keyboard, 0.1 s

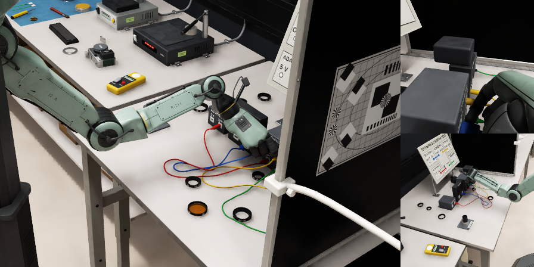R 251 1031 1483, 45 86 26, 49 0 -87, 10, tips 20 36 128, 25 77 131, 8 54 76, -13 51 67. Base. Camera 1098, 3 55 83, 100 -5 0

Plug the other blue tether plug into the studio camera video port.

> z4 middle 0 -1 4 ring 0 -1 4
